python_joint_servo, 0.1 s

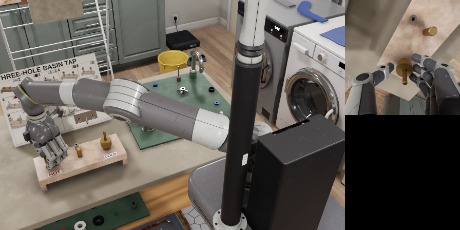R joints -65 61 -39 59 12 84 158, 549 524 102, 0 0 -100, -88 -47 0, 48, tips 0 -34 176, 30 31 178, 0 37 178, -30 31 177. Torso joints 813. Base. Camera -552 558 1054, 71 -35 -61, -45 -89 -2
arm.servo_j([-1.137, 1.070, -0.685, 1.021, 0.207, 1.468, 2.754])
arm.gripper.move(0.048)
arm.move_thumb(0.000, -0.034, 0.176)
arm.move_index(0.030, 0.031, 0.178)
arm.move_middle(0.000, 0.037, 0.178)
arm.move_ring(-0.030, 0.031, 0.177)
torso.move(0.813)
base.move(0.000, 0.000, 0.000)

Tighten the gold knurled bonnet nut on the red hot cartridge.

arm.servo_j([-1.129, 1.065, -0.669, 1.019, 0.192, 1.465, 2.693])
arm.move_thumb(0.000, -0.037, 0.176)
arm.move_index(0.030, 0.035, 0.178)
arm.move_middle(0.000, 0.035, 0.178)
arm.move_ring(-0.030, 0.035, 0.178)
